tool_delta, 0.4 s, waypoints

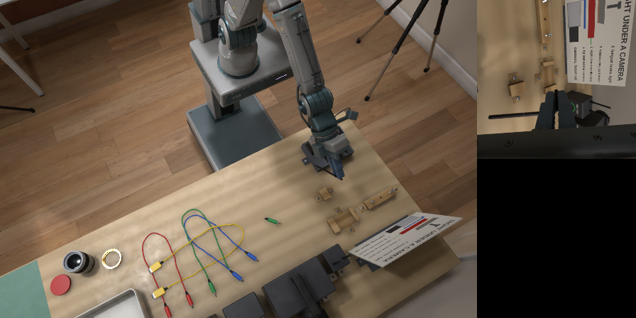R 269 847 331, 37 70 -61, 35 -72 -61, 4. Base. Camera 1841, -2 91 41, 100 2 0

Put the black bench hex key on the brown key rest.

R474515548492503572496 B500500500
